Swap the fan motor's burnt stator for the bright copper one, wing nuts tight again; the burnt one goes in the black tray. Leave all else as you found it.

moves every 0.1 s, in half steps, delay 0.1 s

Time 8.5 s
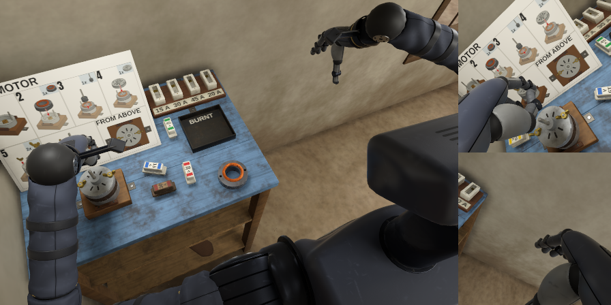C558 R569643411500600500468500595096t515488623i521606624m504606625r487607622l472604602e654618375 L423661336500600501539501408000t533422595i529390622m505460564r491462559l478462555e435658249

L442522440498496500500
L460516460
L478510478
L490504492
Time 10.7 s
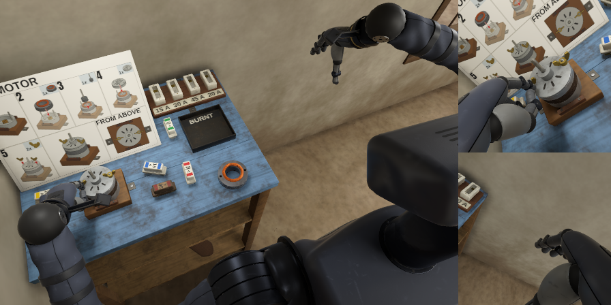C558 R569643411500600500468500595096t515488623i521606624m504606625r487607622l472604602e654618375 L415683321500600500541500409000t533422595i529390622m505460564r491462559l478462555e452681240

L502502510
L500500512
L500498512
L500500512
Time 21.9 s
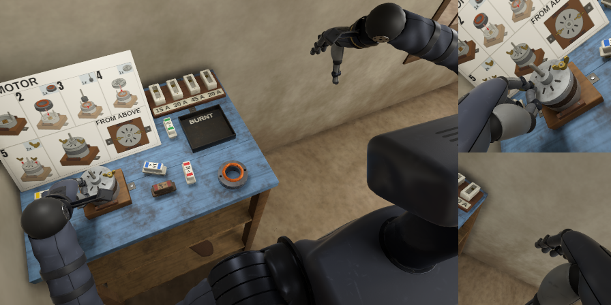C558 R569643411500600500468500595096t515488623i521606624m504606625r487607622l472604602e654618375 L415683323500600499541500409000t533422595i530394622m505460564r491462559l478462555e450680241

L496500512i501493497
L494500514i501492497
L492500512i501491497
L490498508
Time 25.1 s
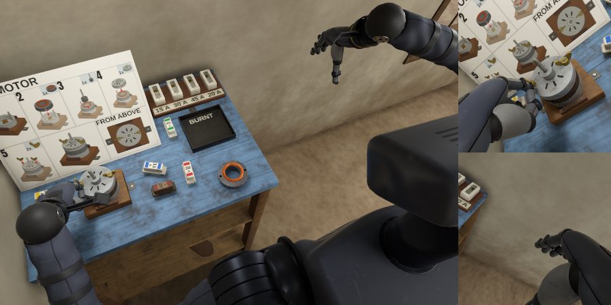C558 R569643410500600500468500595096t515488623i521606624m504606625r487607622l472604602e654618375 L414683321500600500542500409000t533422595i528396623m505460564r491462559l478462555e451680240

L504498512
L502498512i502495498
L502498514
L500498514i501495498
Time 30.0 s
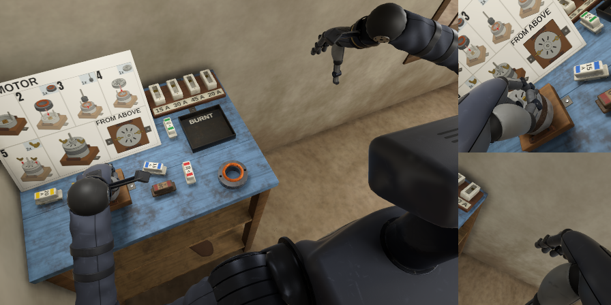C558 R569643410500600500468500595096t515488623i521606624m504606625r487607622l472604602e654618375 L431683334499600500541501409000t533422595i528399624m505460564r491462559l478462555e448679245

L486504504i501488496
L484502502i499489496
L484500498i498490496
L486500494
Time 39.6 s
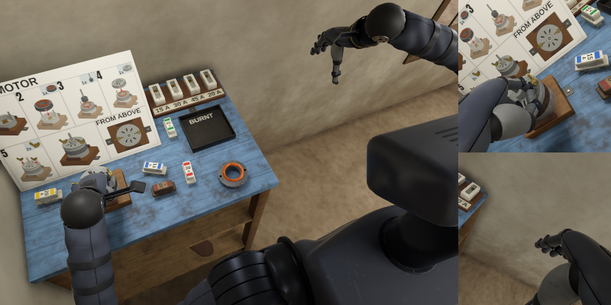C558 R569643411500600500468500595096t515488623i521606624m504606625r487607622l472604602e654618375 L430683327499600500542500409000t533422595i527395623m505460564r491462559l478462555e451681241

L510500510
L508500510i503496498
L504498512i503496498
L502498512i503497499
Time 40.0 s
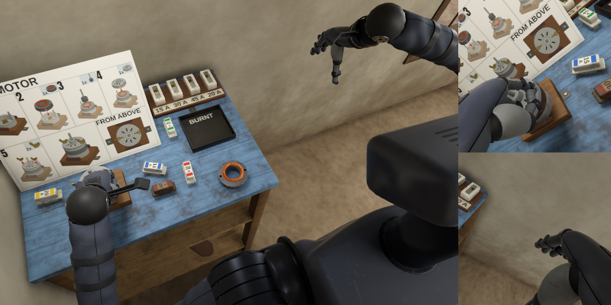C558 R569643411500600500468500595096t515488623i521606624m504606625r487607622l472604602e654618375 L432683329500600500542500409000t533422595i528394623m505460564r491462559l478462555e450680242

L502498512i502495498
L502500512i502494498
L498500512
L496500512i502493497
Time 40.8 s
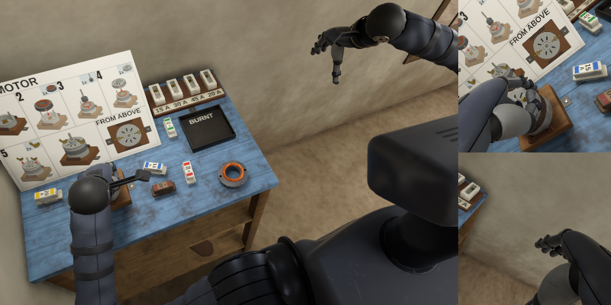C558 R569643411500600500468500595096t515488623i521606624m504606625r487607622l472604602e654618375 L432683334500600499541500409000t533422595i531391621m505460564r491462559l478462555e448678245

L486500502
L486500502i498497498
L488500500i497497499
L488500496i497497499
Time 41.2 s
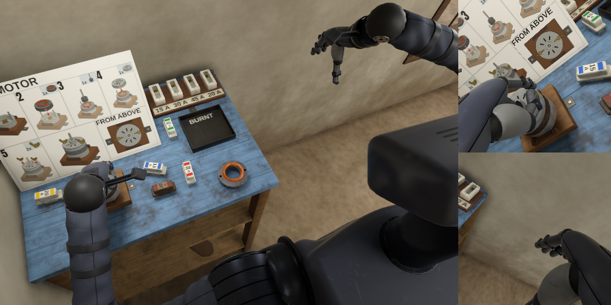C558 R569643411500600500468500595096t515488623i521606624m504606625r487607622l472604602e654618375 L430683335500600499541500409000t533422595i531388621m505460564r491462559l478462555e447678246

L486500492i497498499
L488500492i497497499
L490500490i496499499
L492500488
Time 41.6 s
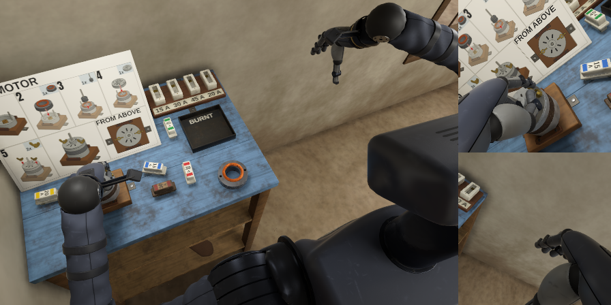C558 R569643411500600500468500595096t515488623i521606624m504606625r487607622l472604602e654618375 L427683334499600500540500409000t533422595i530385619m505460564r491462559l478462555e447678245

L492500488i496502501
L494500488i497503501
L498502486i498505502
L500502486i498505502
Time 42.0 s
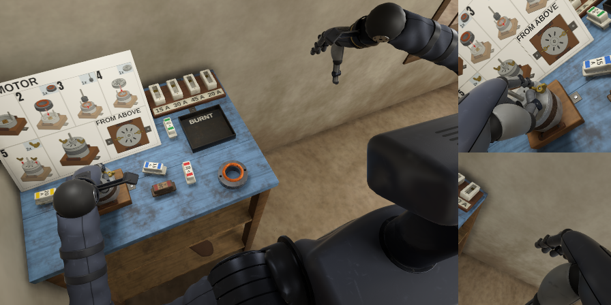C558 R569643411500600500468500595096t515488623i521606624m504606625r487607622l472604602e654618375 L426683332499600500541500409000t533422595i528384619m505460564r491462559l478462555e448678244

L502500486i498505502
L502500486i499506502
L506500488i499507503
L510500490i500507503
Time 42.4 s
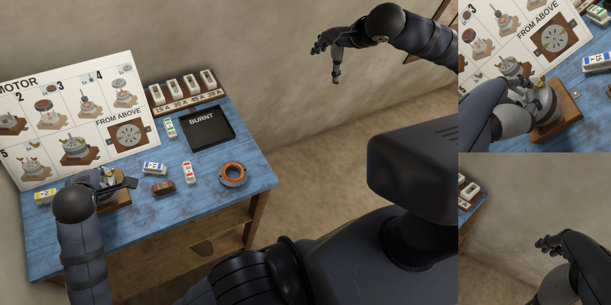C558 R569643411500600500468500595096t515488623i521606624m504606625r487607622l472604602e654618375 L426683329499600500541500409000t533422595i527385619m505460564r491462559l478462555e449679242

L512500490i500507503
L510502492i501508503
L512500496i501508503
L512500500i502506502
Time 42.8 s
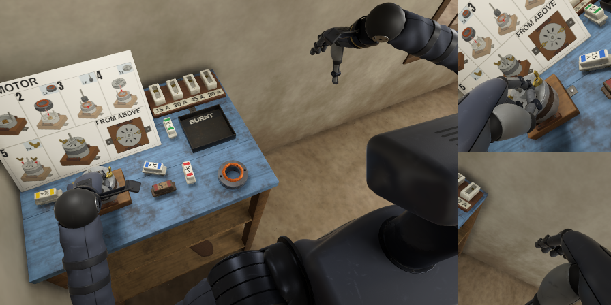C558 R569643411500600500468500595096t515488623i521606624m504606625r487607622l472604602e654618375 L428683327499600500542500409000t533422595i527391621m505460564r491462559l478462555e451680241

L514500504
L514500504
L512500506i503501500
L510500508i503500500
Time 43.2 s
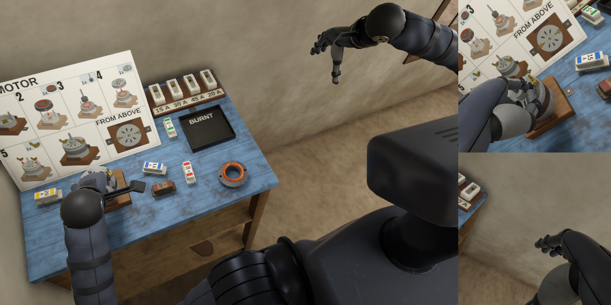C558 R569643411500600500468500595096t515488623i521606624m504606625r487607622l472604602e654618375 L430683327499600500542500409000t533422595i527396623m505460564r491462559l478462555e451681241

L508500510i503499500
L508500510i503498499
L506500512i503497499
L504498512i503496499
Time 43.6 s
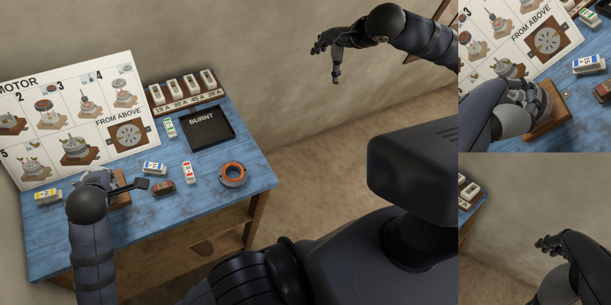C558 R569643411500600500468500595096t515488623i521606624m504606625r487607622l472604602e654618375 L432683329499600500542500409000t533422595i528396623m505460564r491462559l478462555e450680242

L500498512i502494498
L500498512i501494498
L498498512i500494498
L496498512i500492498
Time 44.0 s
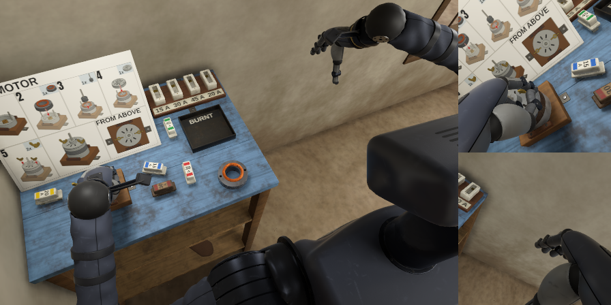C558 R569643411500600500468500595096t515488623i521606624m504606625r487607622l472604602e654618375 L433683332500600499541499409000t533422595i530396623m505460564r491462559l478462555e449679244

L494500512i500493497
L492500510i499500500
L492500506
L490500502
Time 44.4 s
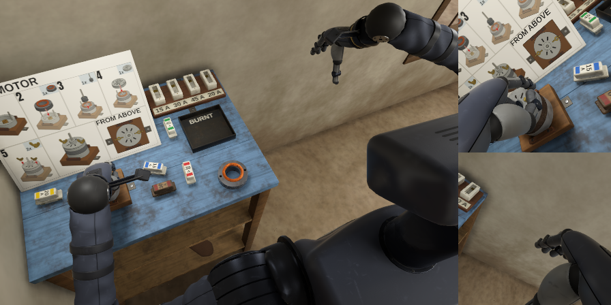C558 R569643411500600500468500595096t515488623i521606624m504606625r487607622l472604602e654618375 L431683334499600500541500409000t533422595i530388621m505460564r491462559l478462555e448678246

L488500502
L488500502
L490500500
L490500496
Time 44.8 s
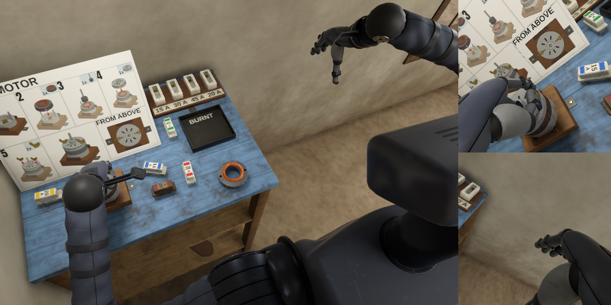C558 R569643411500600500468500595096t515488623i521606624m504606625r487607622l472604602e654618375 L429683335500600499541500409000t533422595i529390621m505460564r491462559l478462555e447678246

L490500492
L492500492
L494500494
hold
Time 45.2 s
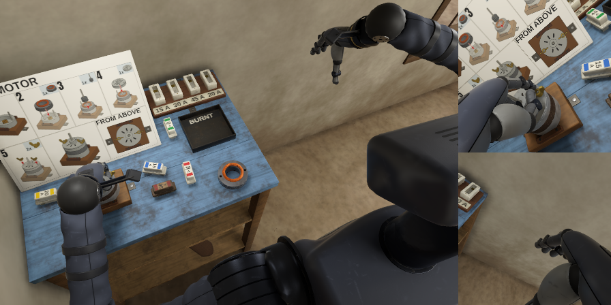C558 R569643411500600500468500595096t515488623i521606624m504606625r487607622l472604602e654618375 L427683333499600500541500409000t533422595i529390621m505460564r491462559l478462555e447678245

hold
hold
L500486504
L502468506
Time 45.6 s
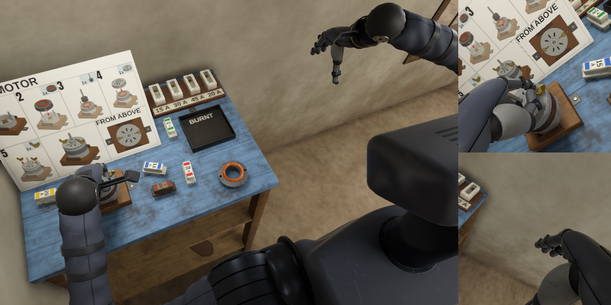C558 R569643411500600500468500595096t515488623i521606624m504606625r487607622l472604602e654618375 L427683333500600500541500409000t533422595i529390621m505460564r491462559l478462555e447678245

L502450504
L500442502
L500448500
L500464500
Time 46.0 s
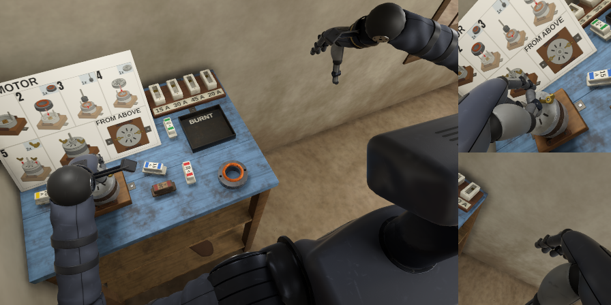C558 R569643411500600500468500595096t515488623i521606624m504606625r487607622l472604602e654618375 L427672334499600500541500409000t533422595i529390621m505460564r491462559l478462555e443672248

L500482500
hold
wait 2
Lt500501502i499501500
Lt499515515i498502501m500502512
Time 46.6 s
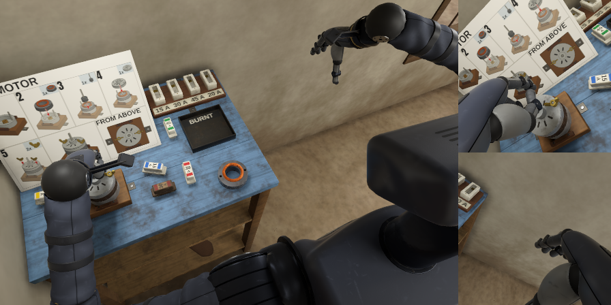C558 R569643411500600500468500595096t515488623i521606624m504606625r487607622l472604602e654618375 L427669334499600500541500409000t533422595i529390622m505460564r491462559l478462555e441669249

Lt493546531i497502502m500490540r500500502l500500501
Lt488572527i496505503m500459556r500499505l501500502
Lt486570512i497503502m501436544r500498506l501499504
Lt488545499i498502501m501446519l501499504
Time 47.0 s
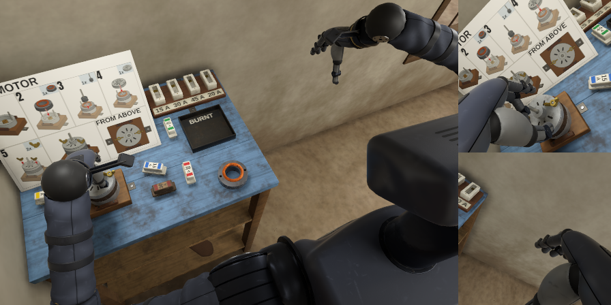C558 R569643411500600500468500595096t515488623i521606624m504606625r487607622l472604602e654618375 L427669334499600500541500409049t524479627i525394624m505436617r491462563l479462556e441669249

Lt493522496m501472502
Lm501490499
Lm500497499
L500498504500504500500t500490501i500508501m500508500
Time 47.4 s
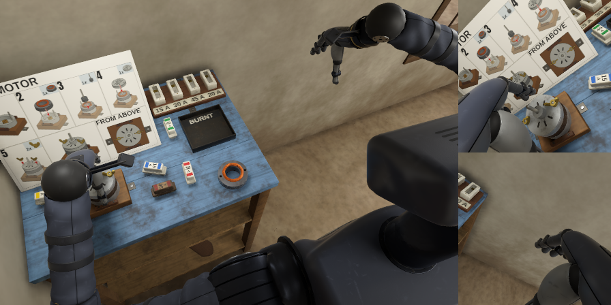C558 R569643411500600500468500595096t515488623i521606624m504606625r487607622l472604602e654618375 L427669334499600500541500409096t515511623i524394624m507394626r491460565l479461560e441669249

L498498512500508500500t500484501i500512501m500512500
L498500524500516500500t500486501i500513500m500512500
L498502536500524498500t500489500i500511500m500511500e484474512
L496500542502528500500t500487500i500512500m500512500e484474516
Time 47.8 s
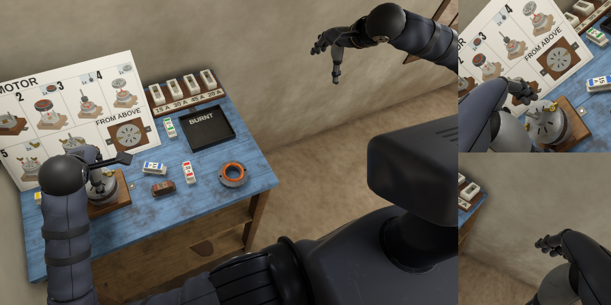C558 R569643411500600500468500595096t515488623i521606624m504606625r487607622l472604602e654618375 L427669338500600499533500406073t515496625i524409625m506407625r491460565l479461560e439668250

L496500542502526500500t500487500i500512500m500512500
L496500534502522500500t500489500i500512500m500512500
L498500524502516500500t500491500i500512500m500512500
L500500514502510500500t500491500i500510500m500512500
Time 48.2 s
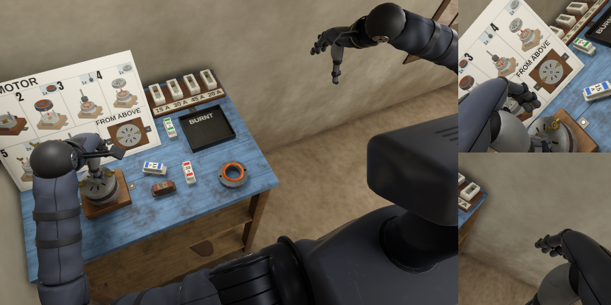C558 R569643411500600500468500595096t515488623i521606624m504606625r487607622l472604602e654618375 L426669346500600500515500401043t515481625i524424626m506423626r491460565l479461560e436663255

Lt500492498i500505499m500505498l500500499
Lt500499500i500503500m500503500l500499500
Lt500496499i500503499m500503499l500499500
Lt501483496i499510498m500510498r499499498l500500498
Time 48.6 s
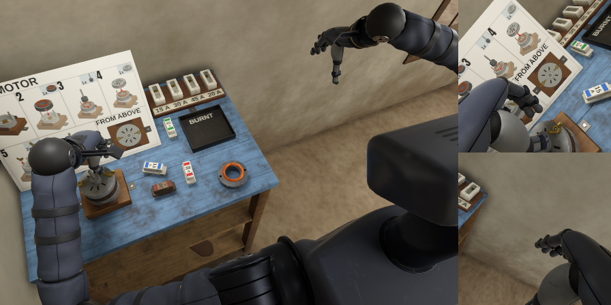C558 R569643411500600500468500595096t515488623i521606624m504606625r487607622l472604602e654618375 L426669347500600500512500401028t515474624i524432625m506431625r491460565l479461559e436662256

Lt504501501i500494501m500498501r500500498l500500498
Lt528492498i502471501m500484504r500502504l500501500
Lt547476487i503443491m500457505r499493534l500501514
Lt545452469i502441479m499432489r494452555l493481541
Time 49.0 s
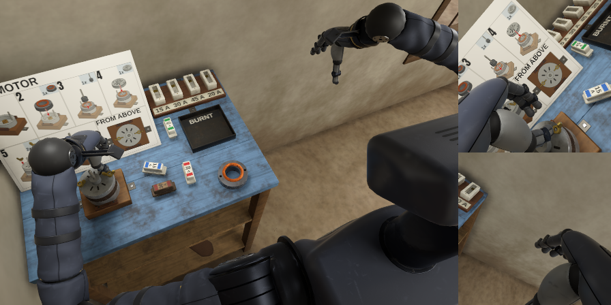C558 R569643411500600500468500595096t515488623i521606624m504606625r487607622l472604602e654618375 L426669347500600501513501401031t535466623i525415626m506423628r490462568l479461559e436662256

Lt518442458i501455474m498439480r494406533l483438539
Lt492452463i500478483m498464480r494410500l481423513
Lt484474480i500490490m499486489l486442487
Lt490492496i501497498m500497497r499485489l495477486
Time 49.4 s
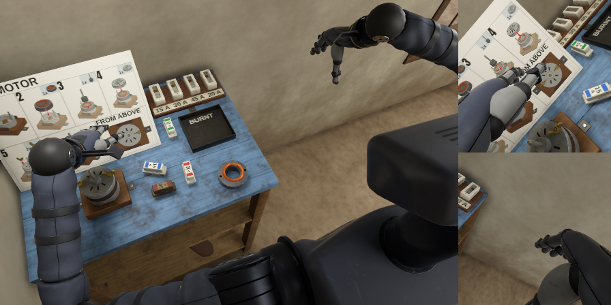C558 R569643411500600500468500595096t515488623i521606624m504606625r487607622l472604602e654618375 L426669347500600501513501401028t564401576i526360600m505355610r483367609l461393599e436662256

Lt496503506i501506506m500519512r500507505l498496496
Lt494512514i502517515m500575515r503554517l503522513
Lt486518516i502524518m501602477r506594491l514565507
Lt478519512i502521513m501576442r506584450l519576473
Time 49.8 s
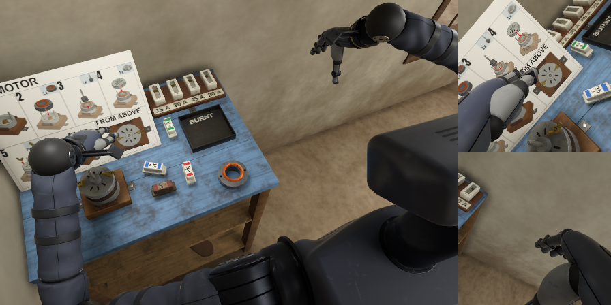C558 R569643411500600500468500595096t515488623i521606624m504606625r487607622l472604602e654618375 L426669347500600501513501401001t553405585i528370610m504408627r485399621l461397600e436662256

Lt484512505m501530449r503542444l513550452
Lt490506502i500508504m500503478l507514464
Lt498503501m500500493l502499487
Lm500499495r500499494l501499495
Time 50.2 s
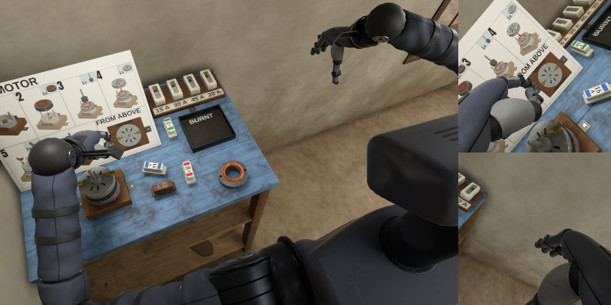C558 R569643411500600500468500595096t515488623i521606624m504606625r487607622l472604602e654618375 L426669347500600501513501401000t533420594i529388621m505461569r490464564l477463559e436662256

L502498494500496500500m500499496r500498495
L504498484498492500500t500501500
L506498470498484500500t499501500l500500499
L510498454500476498500
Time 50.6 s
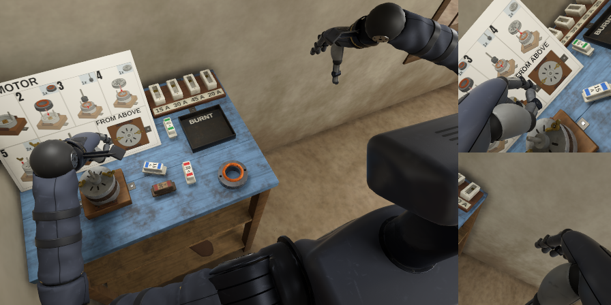C558 R569643411500600500468500595096t515488623i521606624m504606625r487607622l472604602e654618375 L426669345500600500517500401000t533422594i529390621m505460564r490462559l478462555e436663255

L512498448500472498500
L510498450498474500500
L508498458498478500500
L506498470498484500500
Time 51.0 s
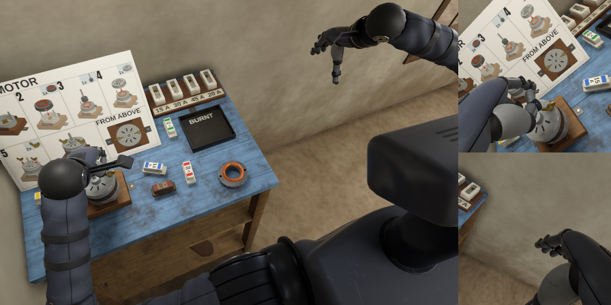C558 R569643411500600500468500595096t515488623i521606624m504606625r487607622l472604602e654618375 L428668334500600500535500406000t532422594i529390622m505460564r490462558l478462555e440667248

L504498482498490500500
hold
hold
hold
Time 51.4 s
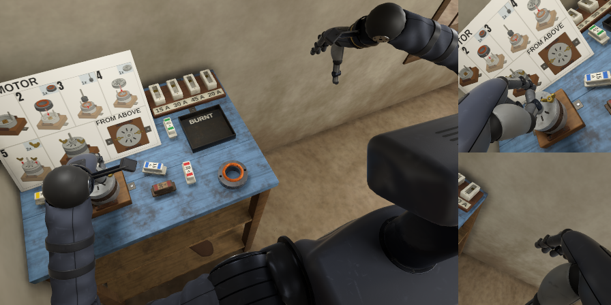C558 R569643411500600500468500595096t515488623i521606624m504606625r487607622l472604602e654618375 L429668331500600500541500409000t532422594i529390622m505460564r490462558l478462555e441669247

L508518490
L514536480500502500500
L512554482
L506562492
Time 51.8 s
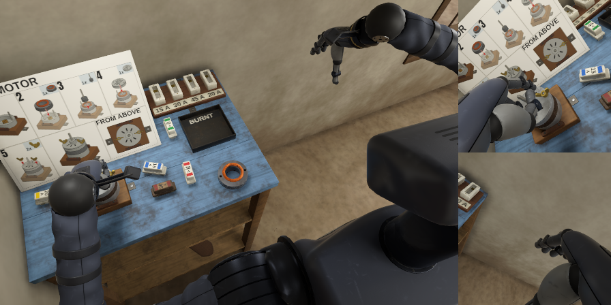C558 R569643411500600500468500595096t515488623i521606624m504606625r487607622l472604602e654618375 L431673329500600500541500409000t532422594i529390621m505460564r490462558l478462555e444673245

L502554498
L500536500
L500518500
hold
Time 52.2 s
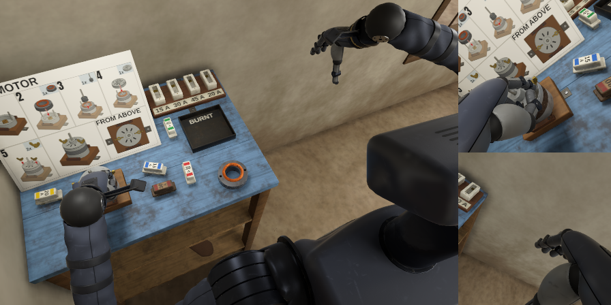C558 R569643411500600500468500595096t515488623i521606624m504606625r487607622l472604602e654618375 L431683328501600500540499409000t532422594i529390622m505460564r490462558l478462555e450680241

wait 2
L502500502
L504498506
L506498510
L506498510
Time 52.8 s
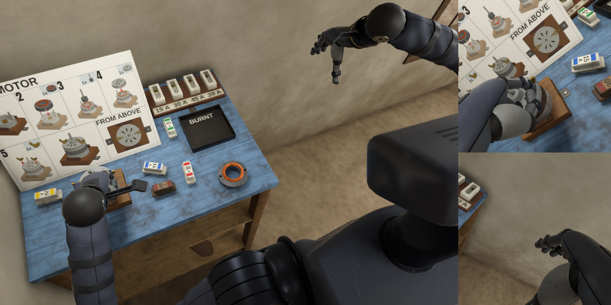C558 R569643411500600500468500595096t515488623i521606624m504606625r487607622l472604602e654618375 L432683328500600500540499409000t532422594i529390622m505460564r490462558l478462555e451680241

L506500510
L504500510
L502500512
L500500512
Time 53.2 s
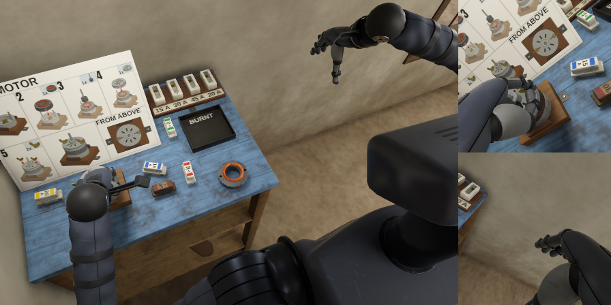C558 R569643411500600500468500595096t515488623i521606624m504606625r487607622l472604602e654618375 L433683331500600500540500409000t532422594i529390622m505460564r490462558l478462555e449679243

L498500512
L496500510
L494500508
L492498508
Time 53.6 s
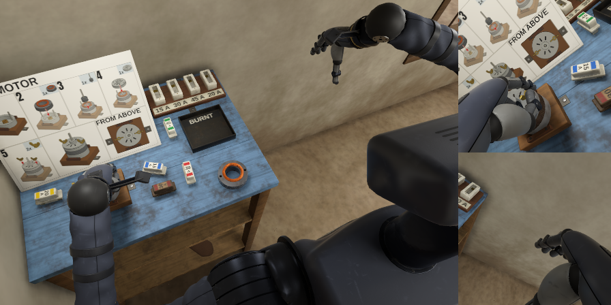C558 R569643411500600500468500595096t515488623i521606624m504606625r487607622l472604602e654618375 L432683333500600500540499409000t532422594i529390622m505460564r490462558l478462555e448678245

L490498506
L490500504
L490500502
L490500500
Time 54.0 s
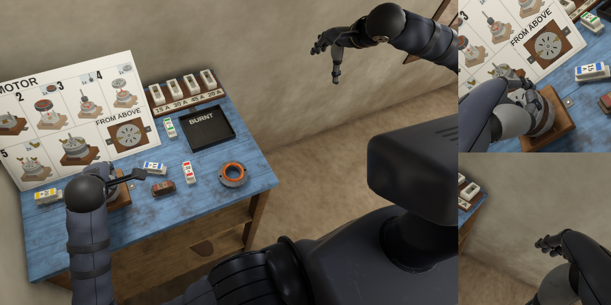C558 R569643411500600500468500595096t515488623i521606624m504606625r487607622l472604602e654618375 L430683335500600500540499409000t532422594i529390622m505460564r490462558l478462555e447678245

L488500498
L488500496
L490500494
L492500492
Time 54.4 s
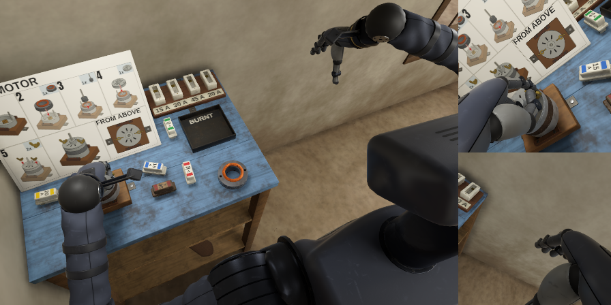C558 R569643411500600500468500595096t515488623i521606624m504606625r487607622l472604602e654618375 L428683334500600500540500409000t532422594i529390622m505460564r490462558l478462555e447677245

L494500490
L496498488
L496498488
L496500488
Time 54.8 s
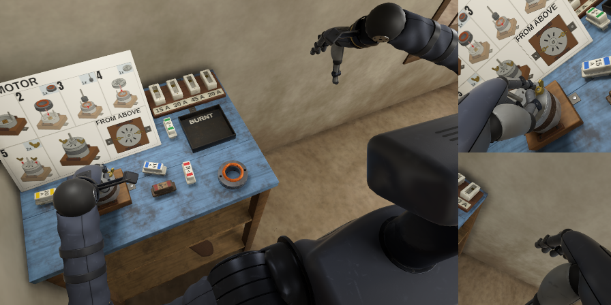C558 R569643411500600500468500595096t515488623i521606624m504606625r487607622l472604602e654618375 L426683332500600500540500409000t532422594i529389621m505460564r490462558l478462555e448678244

L500500490
L502500490
L502500488
L504500488
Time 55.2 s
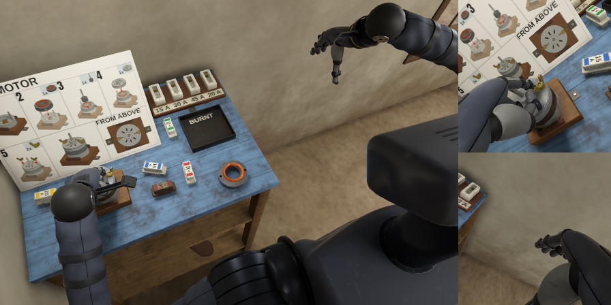C558 R569643411500600500468500595096t515488623i521606624m504606625r487607622l472604602e654618375 L426683330500600500540500409000t532422594i529390621m505460564r490462558l478462555e449678243

L508500490
L508498492
L510500494
L512500496
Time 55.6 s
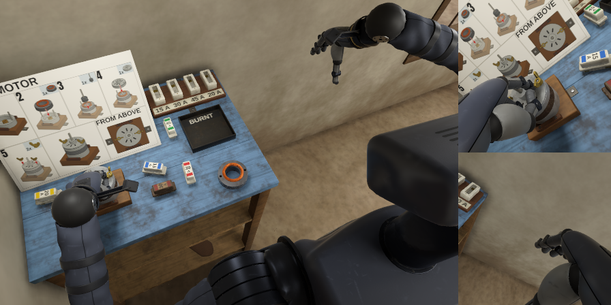C558 R569643411500600500468500595096t515488623i521606624m504606625r487607622l472604602e654618375 L427683328500600500540500409000t532422594i529390621m505460564r490462558l478462555e450679241

L512500498
L510498502
L510500504
L510500504
